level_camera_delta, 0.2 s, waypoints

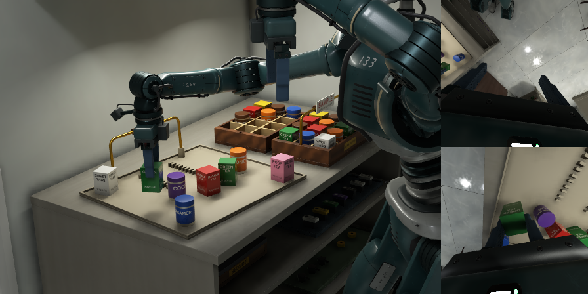R -186 659 1656, 1 100 0, 16 0 99, 41. L 88 340 1229, 0 100 0, 7 0 -100, 110. Base. Camera 776, -1 35 94, 100 3 0

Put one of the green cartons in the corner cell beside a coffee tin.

R511470526500504500491 L500500500
